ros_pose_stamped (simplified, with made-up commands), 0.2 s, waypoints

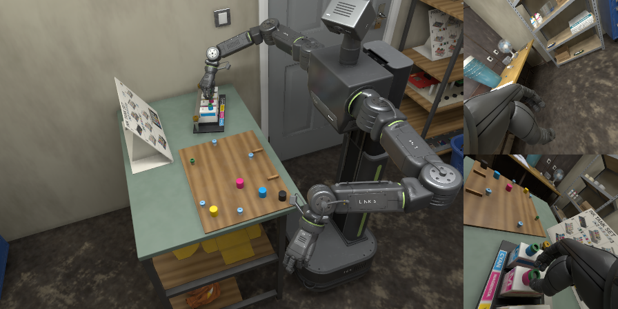R 441 -526 137, 0 0 -100, 71 71 0, 19, tips 12 22 104, 20 52 105, 5 54 105, -9 36 47, -18 35 43. L 472 487 231, 0 0 -100, -82 -57 0, 39, tips 13 -13 105, 20 -65 106, 6 -65 105, -9 -34 56, -18 -33 50. Base. Camera 733 930 1127, -18 -70 -69, -95 31 -7
right_pose: {position: {x: 0.4414, y: -0.5263, z: 0.1367}, orientation: {x: 0.384, y: 0.923, z: 0.002, w: 0.001}}
right_gripper: {position: 0.0189}
right_thumb: {thumb_x: 0.0116, thumb_y: 0.0218, thumb_z: 0.1045}
right_index: {index_x: 0.0200, index_y: 0.0521, index_z: 0.1053}
right_middle: {middle_x: 0.0046, middle_y: 0.0545, middle_z: 0.1050}
right_ring: {ring_x: -0.0089, ring_y: 0.0357, ring_z: 0.0473}
right_little: {little_x: -0.0183, little_y: 0.0346, little_z: 0.0426}
left_pose: {position: {x: 0.4716, y: 0.4866, z: 0.2309}, orientation: {x: -0.885, y: 0.465, z: 0.001, w: 0.002}}
left_gripper: {position: 0.0392}
left_thumb: {thumb_x: 0.0131, thumb_y: -0.0133, thumb_z: 0.1046}
left_index: {index_x: 0.0198, index_y: -0.0651, index_z: 0.1058}
left_middle: {middle_x: 0.0057, middle_y: -0.0652, middle_z: 0.1053}
left_ring: {ring_x: -0.0087, ring_y: -0.0335, ring_z: 0.0558}
left_little: {little_x: -0.0176, little_y: -0.0331, little_z: 0.0499}
base: {forward: 0.0000, left: 0.0000, turn_left: 0.000}

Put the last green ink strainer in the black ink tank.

right_pose: {position: {x: 0.4585, y: -0.4988, z: 0.1582}, orientation: {x: 0.406, y: 0.914, z: 0.002, w: 0.000}}
right_gripper: {position: 0.0398}
right_thumb: {thumb_x: 0.0126, thumb_y: 0.0116, thumb_z: 0.1045}
right_index: {index_x: 0.0200, index_y: 0.0660, index_z: 0.1053}
right_middle: {middle_x: 0.0046, middle_y: 0.0662, middle_z: 0.1050}
right_ring: {ring_x: -0.0089, ring_y: 0.0346, ring_z: 0.0509}
right_little: {little_x: -0.0179, little_y: 0.0331, little_z: 0.0457}
left_pose: {position: {x: 0.4715, y: 0.4868, z: 0.2308}, orientation: {x: -0.885, y: 0.465, z: 0.000, w: 0.001}}
left_gripper: {position: 0.0395}
left_thumb: {thumb_x: 0.0132, thumb_y: -0.0134, thumb_z: 0.1046}
left_index: {index_x: 0.0198, index_y: -0.0649, index_z: 0.1058}
left_middle: {middle_x: 0.0058, middle_y: -0.0659, middle_z: 0.1054}
left_ring: {ring_x: -0.0087, ring_y: -0.0334, ring_z: 0.0557}
left_little: {little_x: -0.0180, little_y: -0.0332, little_z: 0.0492}
base: {forward: -0.0001, left: 0.0000, turn_left: 0.000}
